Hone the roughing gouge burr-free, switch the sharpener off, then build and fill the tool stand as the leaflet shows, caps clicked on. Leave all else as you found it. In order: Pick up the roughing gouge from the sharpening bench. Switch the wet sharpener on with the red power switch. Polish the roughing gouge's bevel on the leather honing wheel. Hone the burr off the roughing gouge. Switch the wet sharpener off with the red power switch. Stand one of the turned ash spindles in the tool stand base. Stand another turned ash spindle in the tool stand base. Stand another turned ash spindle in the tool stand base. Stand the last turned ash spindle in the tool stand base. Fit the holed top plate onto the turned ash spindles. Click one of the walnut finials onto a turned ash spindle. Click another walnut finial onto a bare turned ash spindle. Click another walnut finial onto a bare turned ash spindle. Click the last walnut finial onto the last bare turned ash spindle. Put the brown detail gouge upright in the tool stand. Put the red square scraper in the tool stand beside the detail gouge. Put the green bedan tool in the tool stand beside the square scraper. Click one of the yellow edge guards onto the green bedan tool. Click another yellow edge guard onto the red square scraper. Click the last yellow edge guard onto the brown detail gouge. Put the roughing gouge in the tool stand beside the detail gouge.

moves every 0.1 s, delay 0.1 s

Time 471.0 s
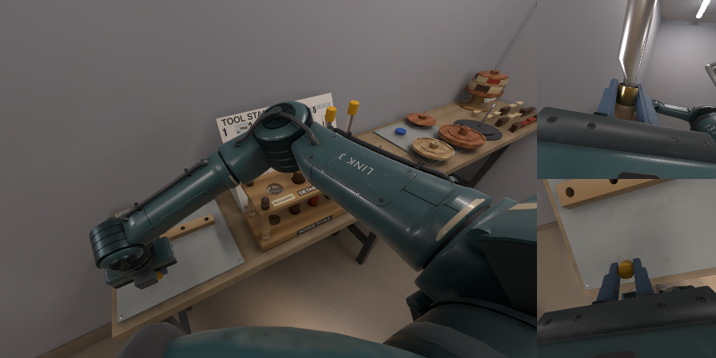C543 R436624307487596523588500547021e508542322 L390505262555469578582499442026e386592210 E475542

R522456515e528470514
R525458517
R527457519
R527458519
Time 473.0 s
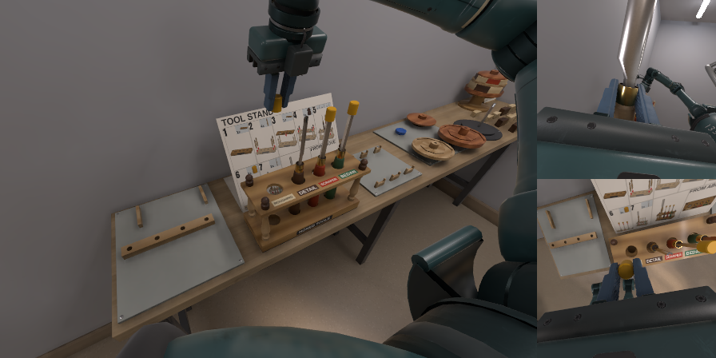C543 R506548353488597522588500547021e582514320 L390505262555469578582499442026e386592210 E475542

R534505520
R531508519
R519506511
hold
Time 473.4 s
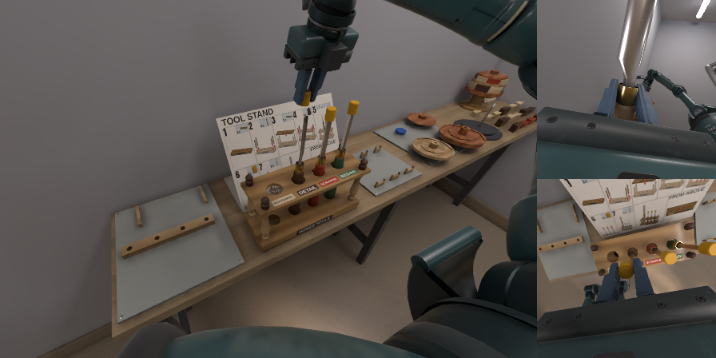C543 R518550360488597522588500547021e590519317 L390505262555469578582499442026e386592210 E475542

R500500500
hold
R500501500
R501507498
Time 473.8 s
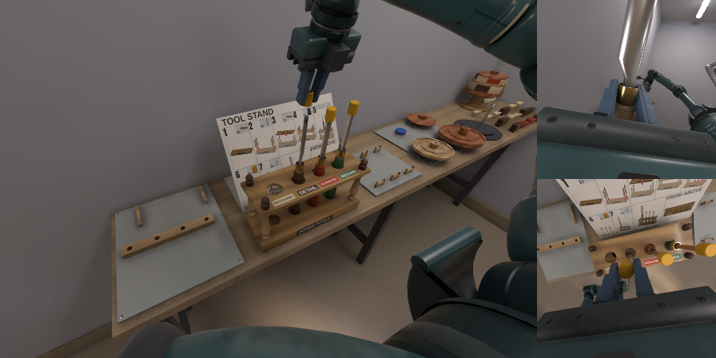C543 R518550360488597523588500547021e590519317 L390505262555469578582499442026e386592210 E475542

R502513495
R502513496
R501511499
R501511500
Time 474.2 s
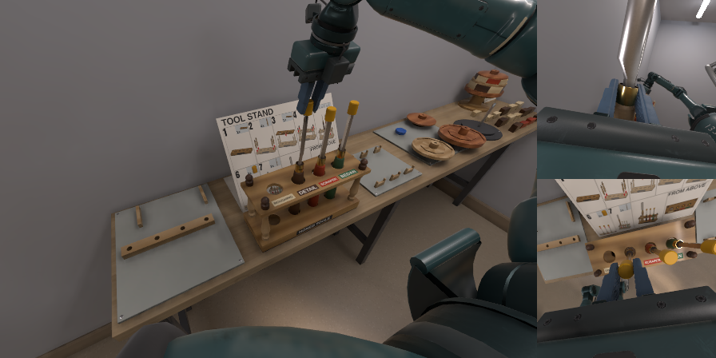C543 R519556359488597523588500547021e592522317 L390505262555469578582499442026e386592210 E475542

R500511500
R500510500
R500510500
R500510500
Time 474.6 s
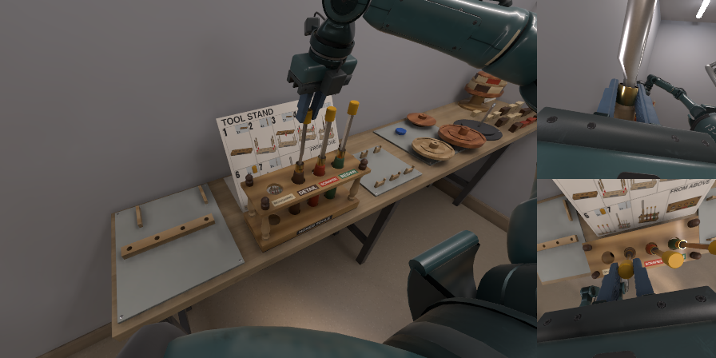C543 R519560359488597523588500547021e593524317 L390505262555469578582499442026e386592210 E475542

R501509500
R501508500
R501511500e502501499
Re501499499
